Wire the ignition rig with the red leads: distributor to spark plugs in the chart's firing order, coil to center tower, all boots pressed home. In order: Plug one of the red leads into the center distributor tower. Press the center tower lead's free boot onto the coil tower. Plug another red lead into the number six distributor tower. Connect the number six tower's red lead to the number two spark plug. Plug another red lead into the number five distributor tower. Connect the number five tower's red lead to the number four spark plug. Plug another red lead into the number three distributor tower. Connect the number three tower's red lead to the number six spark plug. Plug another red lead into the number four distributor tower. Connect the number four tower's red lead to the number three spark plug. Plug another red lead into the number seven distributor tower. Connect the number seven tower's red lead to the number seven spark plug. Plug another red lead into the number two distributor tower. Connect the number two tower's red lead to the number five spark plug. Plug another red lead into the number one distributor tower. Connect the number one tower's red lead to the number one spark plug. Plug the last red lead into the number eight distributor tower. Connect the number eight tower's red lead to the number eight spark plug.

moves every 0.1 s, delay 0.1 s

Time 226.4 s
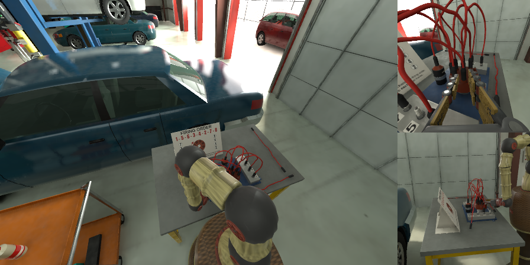C545 R543719349575527561563501422025e491596309

R457502475498509503517
R452504481497511506500
R451506489497513507500
R450506503496515509500
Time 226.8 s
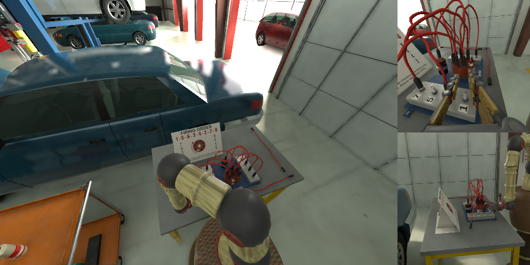C545 R525720341580532551553501415026e479594300

R449507515496515511500
R449507525497516513500
R449507528498516514500
R449506530499516514500
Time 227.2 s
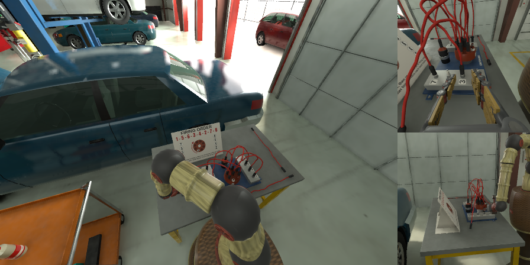C545 R505723347583546532534504406042e475592303

R449506531500515514500
R450506531500515514500
R450506531501514514500
R450507530502514514500
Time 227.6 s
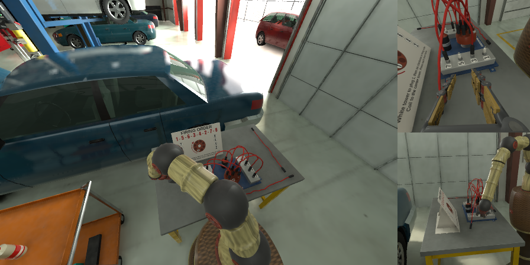C545 R484726359578561514512508401042e473595311

R450507530503514514500
R450507530504514514500
R452506530504514513500
R458506526504512512500
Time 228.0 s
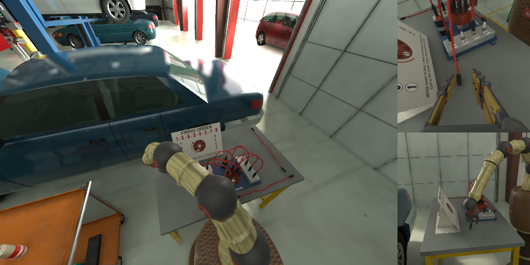C545 R464730371568573503490512401042e470601318

R465504522504510510500
R476502514503507507500
R486501509502505505500
R495500504502502503500
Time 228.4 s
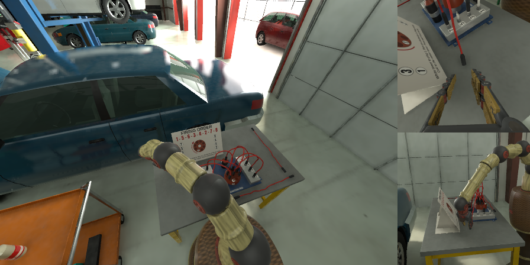C545 R451732379559580497476514404042e468608322

hold
hold
hold
hold
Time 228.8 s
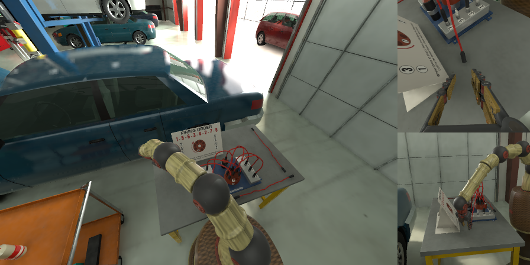C545 R450732380558582498475515404042e468609323

R508500498498499501500
R517501497496498503500
R532503494493496505500
R541504493491495506500
R543508492491495506500
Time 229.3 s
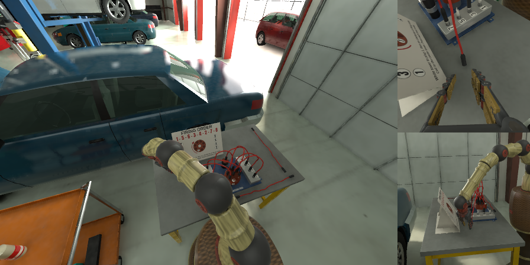C545 R456733379555583495477510403042e473605324

R535511493493497504500
R524514495496498502500
R515516496
R509513498
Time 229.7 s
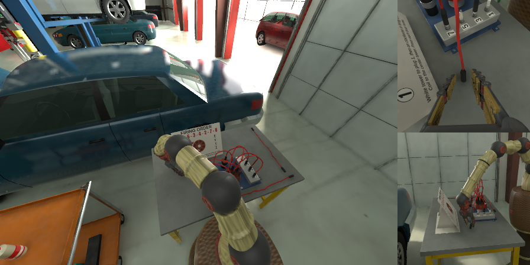C545 R469738376550586490482499402042e479602327

R506508498
R504502499
R503499499
R502498499
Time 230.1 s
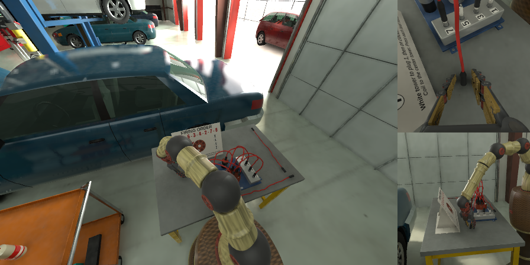C545 R472743376550586490482498402042e480604327

hold
hold
R502499499
R502500499500500500460
R502500499500500500460
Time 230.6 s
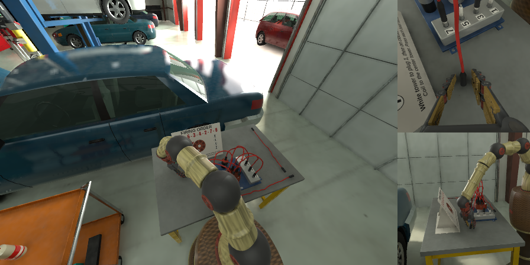C545 R472743376550586490482498402042e480604328

R502499500500500501460
hold
hold
R501498499500500500460
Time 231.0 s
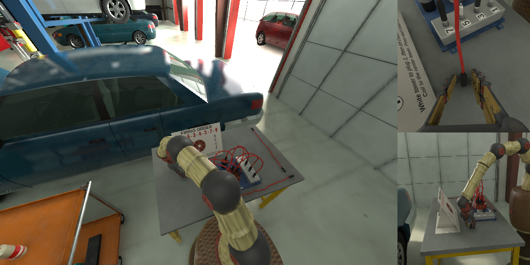C545 R472743376550586490482498402040e480604328

hold
hold
hold
hold
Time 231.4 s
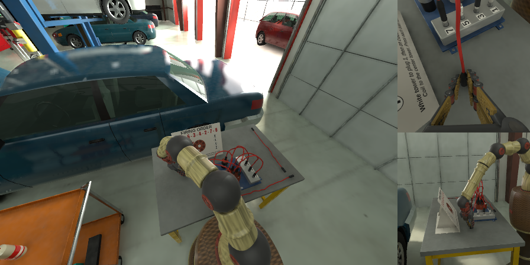C545 R472743376550586490482498402017e480604328

R501496499
R501488499
R501479499
R502474499
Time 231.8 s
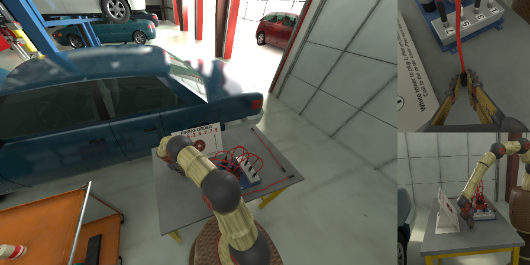C545 R472742375550586490482498402017e480603327

R502475499
R502483499
hold
hold
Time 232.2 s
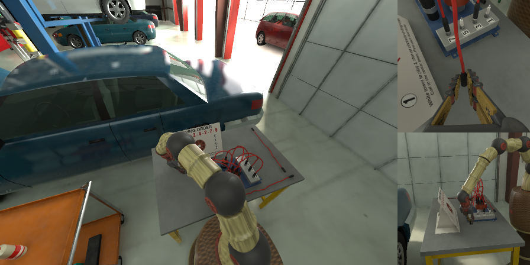C545 R472733376550586490483499402017e482596326

hold
hold
R504495499500500498500
R508491499500500496500
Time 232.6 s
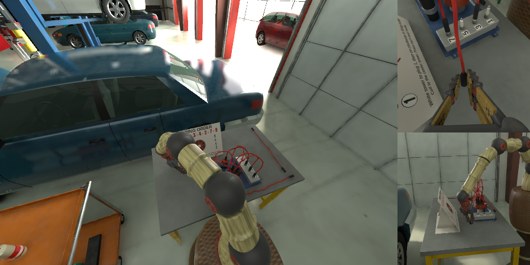C545 R472733375550586490482498402017e482596325

R515485498499501492500
R522479497499501489500
R529474497498501484500
R534470496497501481500
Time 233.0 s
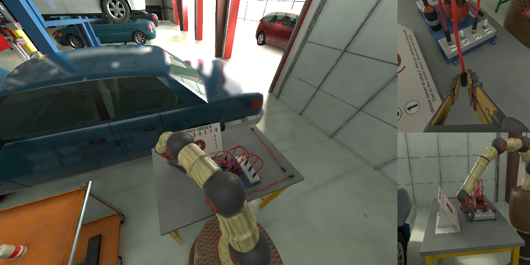C545 R477728375558581488481499402017e482595326

R538471495496501479500
R541473494497501479500
R544479492497501479500
R545484491497501479500
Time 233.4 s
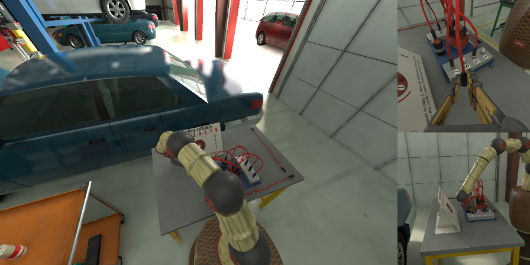C545 R491718373576563484480499402017e482596327

R545493490496501481500
R543499490497501484500
R536504491498501488500
R528507493499500492500
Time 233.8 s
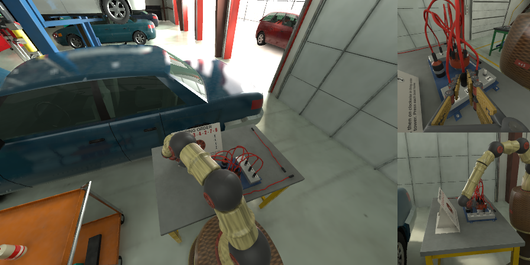C545 R508714370589541480478500402017e483602331

R518506495499500496500
R510504497
hold
R502500499
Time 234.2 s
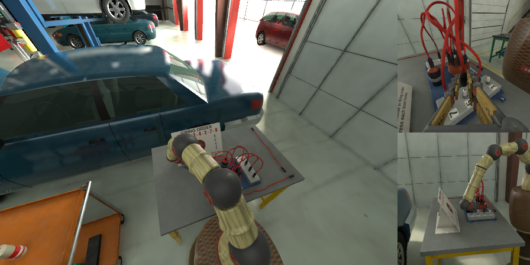C545 R516717368592534479478500403017e485606333

hold
hold
hold
R504506498
R506514498
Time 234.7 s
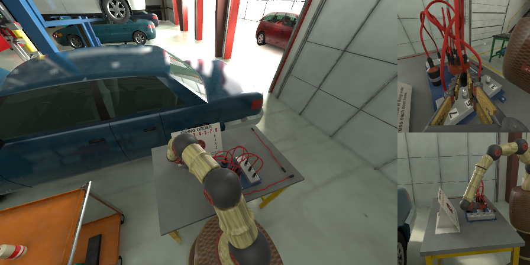C545 R516717368592534479478500403017e485606333

R506516498
R503512499
R501508499
R501507499
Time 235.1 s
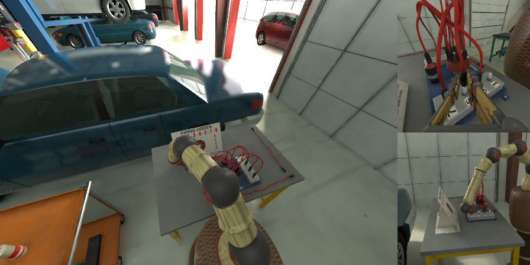C545 R517724367592534479478500403017e485610334

R501506499
R502506499
hold
hold
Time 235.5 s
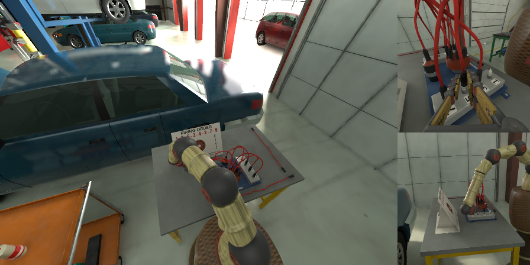C545 R517726367592534479478500403017e484613335

hold
R502499499
hold
R502501499
R502503499
R502505499
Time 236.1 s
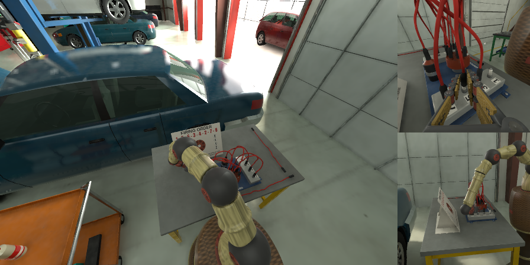C545 R517727367592534479478500403017e484613335

R502507499
R502508499
R502510499
R502509499
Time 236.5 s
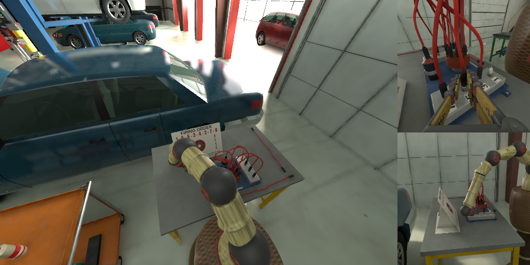C545 R517729368592533479478500403017e483616336

hold
hold
R502501499
R501497499
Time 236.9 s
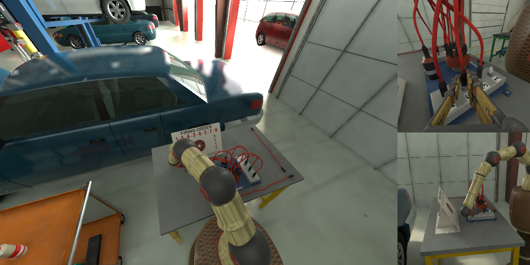C545 R517729368592532479478500403017e483617337

R501496499
hold
hold
R501497500
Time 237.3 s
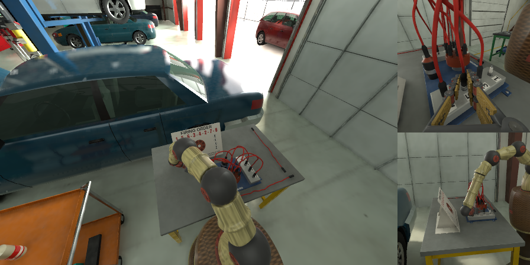C545 R517729367592534479478500403017e484615335

R501498500500500499510
R501498500500500499509
hold
hold
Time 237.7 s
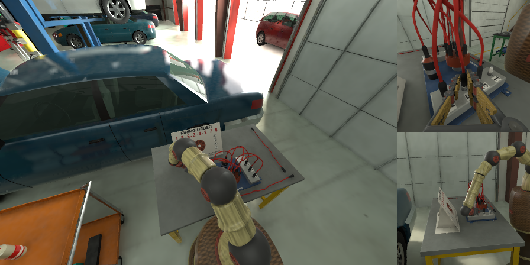C545 R517729367592533479478500403018e484616336

R501499499
hold
hold
R499498499
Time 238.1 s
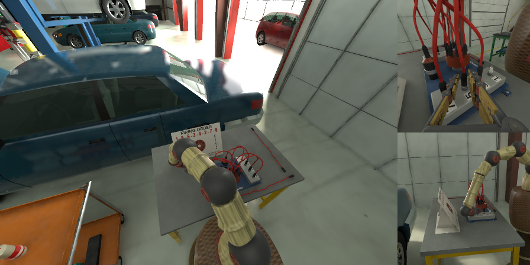C545 R517729367592533479478500403026e483616336

R496496500
R491494502
R485491503500500501500
R477487504501499502500
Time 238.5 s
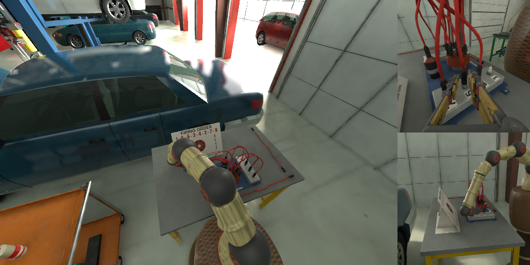C545 R514728368592533479478500402026e482616335

R470481505501499503500
R468473506501499504500
R470466507501499505510
R479458506501499507500
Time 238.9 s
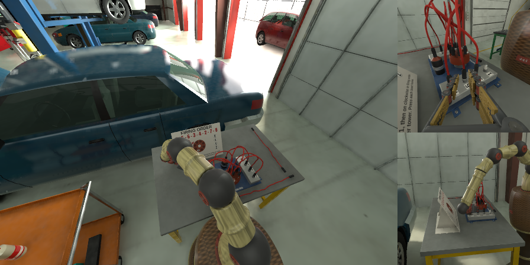C545 R502720370591538481479500402026e479611332

R487451505501499508500
R498445504502500509500
R505442502502501509500
R509439503501501509500
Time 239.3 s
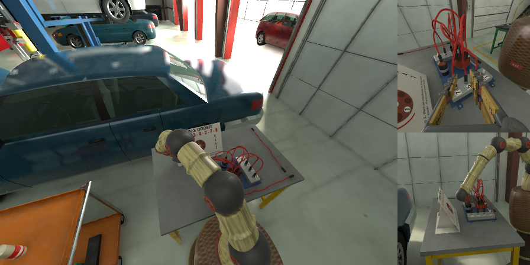C545 R498701373586548483481500402036e482594327

R509439503501501508500
R512441503501503508500
R517444502502505509500
R525447503502508510500
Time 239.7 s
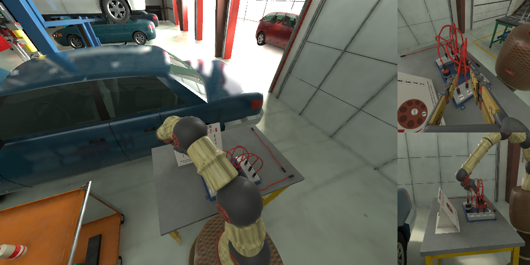C545 R501677374579559483478500402036e492572319

R533450502502510510500
R539454502503512510500
R543458502504514510500
R548465501504516510500
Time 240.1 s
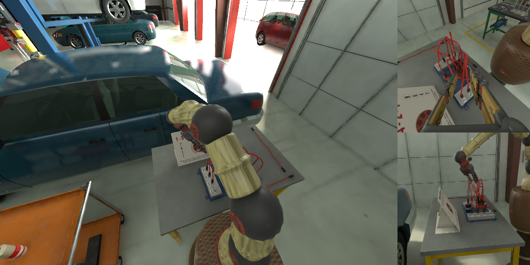C545 R514658375566571476465500406036e507557311

R552473501505516511500
R555483502506517511500
R558490502507517511500
R560495501508518511500
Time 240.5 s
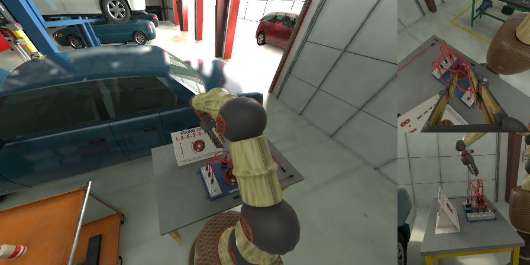C545 R534649376547582468445500417036e523548306

R562497501509518510500
R562498501509517510500
R561499501510517509500
R560498501511517508500
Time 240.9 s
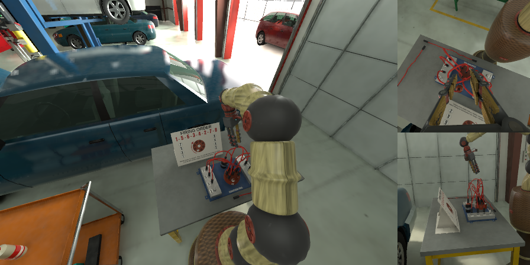C545 R558649377526592469426499433036e536544301

R560498500512518507500
R559498500512518507500
R559499500513518506500
R559499500513517505500
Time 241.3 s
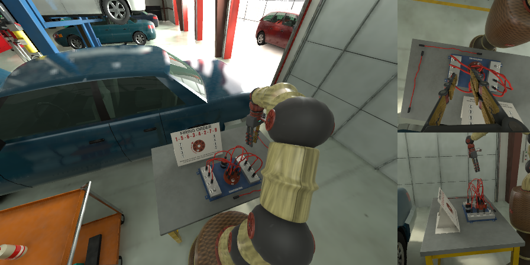C545 R582649377509598480411499454036e548543297

R559499499513517504500
R558500499513517503500
R557502499513518502500
R556505499512519501500
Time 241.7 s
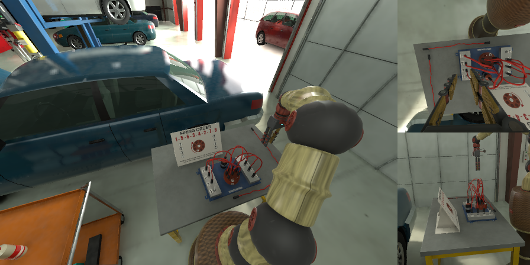C545 R606649377499600497403499477036e557543294

R555508500511520501500
R554512501510520500500
R554515501509520499500
R553516500508521498500
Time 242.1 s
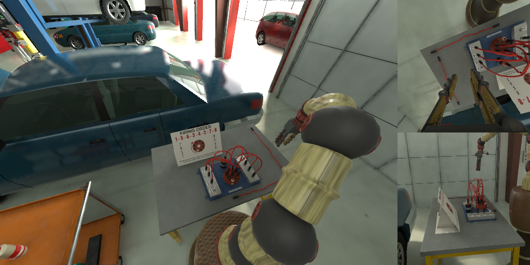C545 R629654378499599512400498504036e566546293

R553517500507521497500
R551518500507521497500
R548522500507521497500
R544528500505520497500
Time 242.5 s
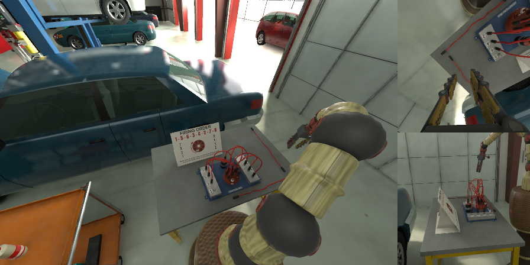C545 R650661378506598521405499533036e576551295

R538535499504519497500
R532542498502519497500
R527547497502519498500
R524549497501519498500
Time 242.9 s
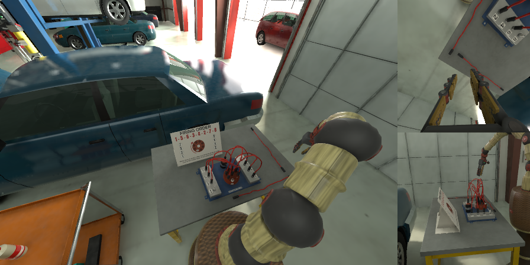C545 R666677377514596522418499557036e585558300

R523551496501518499500
R523551496501518499500
R524551497501518498500
R524551497500519498500
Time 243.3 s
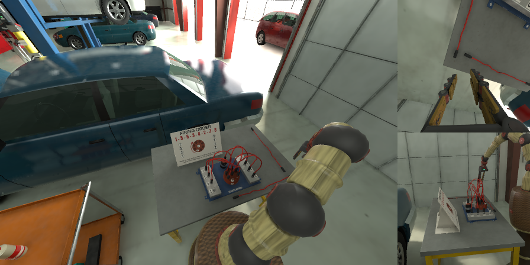C545 R676697376520596519435499576036e594570305

R522550497500518499500
R519544497501516499500
R516535498501513498500
R510523499500509498500
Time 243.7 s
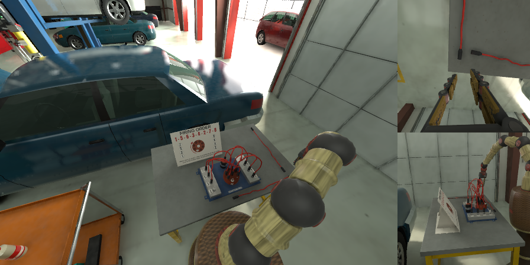C545 R685717374525596513455499589036e602584311

R505514500500505499500
R501506500
hold
hold
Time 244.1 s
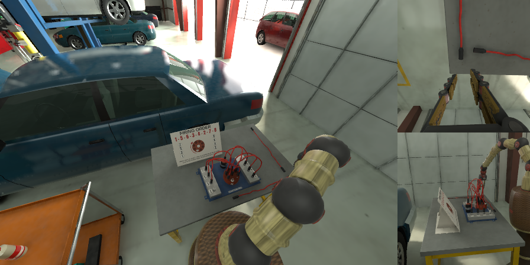C545 R688723374526596512461500592036e605591313

hold
hold
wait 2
R497497499
hold
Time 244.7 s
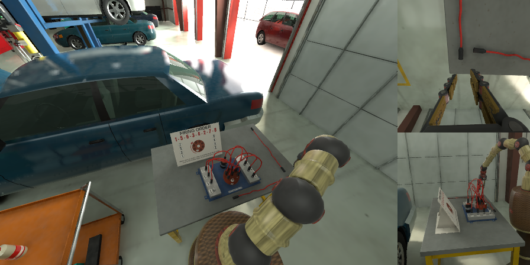C545 R688723374526596512461500592036e605591313

hold
hold
R496504497500502500500
R492511494500503500500
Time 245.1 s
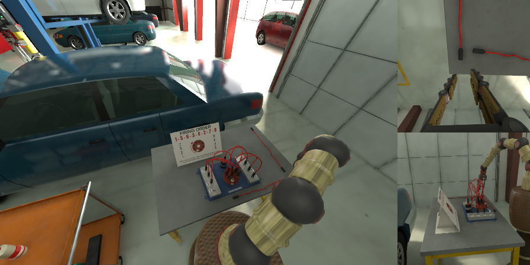C545 R688722374526596512461500592036e605590314

R486523490500504500500
R482530487500504500500
R482534487500504500500
R486531490500504500500
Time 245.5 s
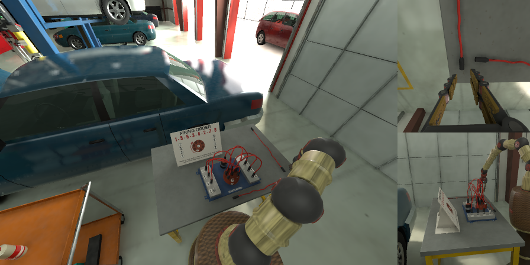C545 R682733371527596510466500594036e605593314

R493526494
R497521497
R499514498
R499508499501500499500
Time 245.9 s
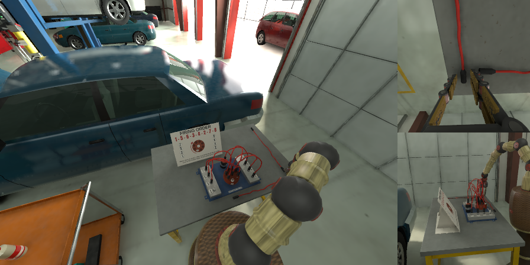C545 R680744369527596509469500595036e605600316

R499503499
hold
hold
R499498498500500500464
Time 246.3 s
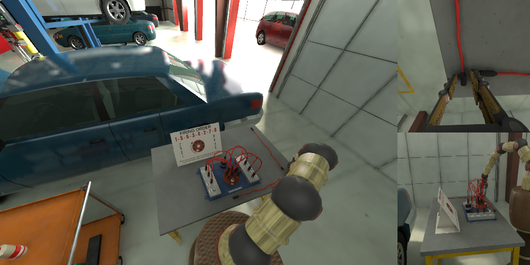C545 R679745369528596509469500595036e606601316

hold
hold
R500498499
hold
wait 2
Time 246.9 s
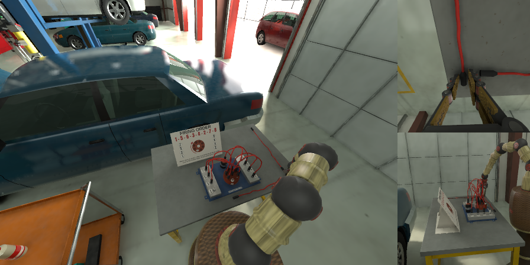C545 R680746369528596509469500595021e606601316

hold
hold
hold
R499496499
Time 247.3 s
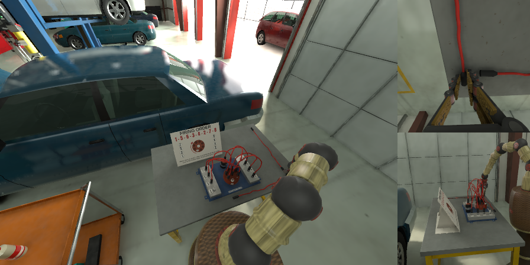C545 R680746369528596509469500595017e606601316

R499486499
R499474499
R499467499
R499469498
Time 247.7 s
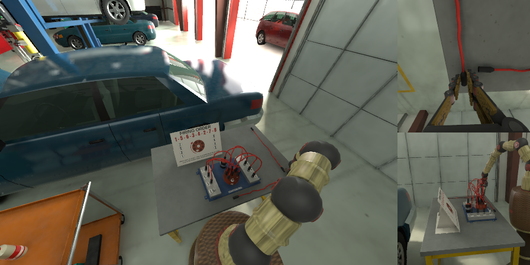C545 R679739369528595510469500595017e605598315

R500479499
hold
hold
hold
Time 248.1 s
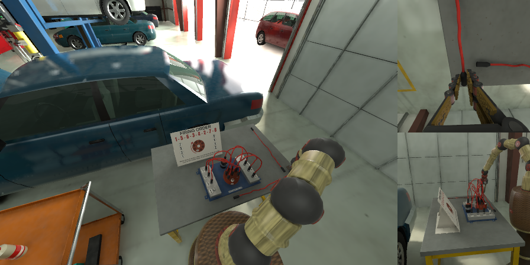C545 R680733369528596509469500595017e603592314

hold
hold
hold
R499498498
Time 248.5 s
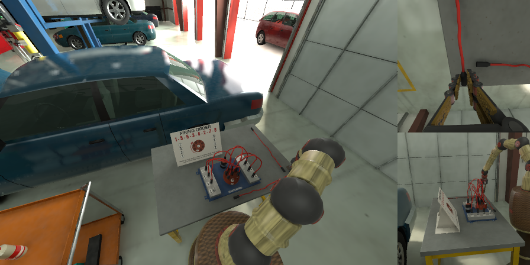C545 R680733369528596509469500595017e603592314

hold
R499496498500500501500
R498494499
R497489498499500503500
R495486498498500504500
